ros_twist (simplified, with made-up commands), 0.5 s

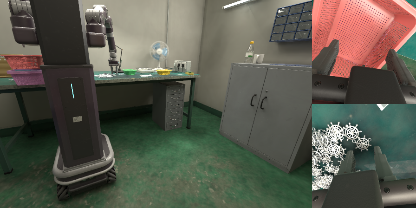R 475 -371 780, -1 0 -100, -42 -91 1, 38. L 327 239 1014, -1 0 -100, 19 -98 0, 94. Base. Camera -1107 -64 963, 84 -43 -32, -45 -89 2

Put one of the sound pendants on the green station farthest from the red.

right_twist: {linear: {x: 0.000, y: -0.003, z: -0.020}, angular: {x: 0.00, y: 0.00, z: 0.00}}
right_gripper: {position: 0.038}
left_twist: {linear: {x: 0.000, y: 0.000, z: 0.000}, angular: {x: 0.00, y: 0.00, z: 0.00}}
left_gripper: {position: 0.094}
cmd_vel: {linear: {x: 0.000, y: 0.000}, angular: {z: 0.000}}
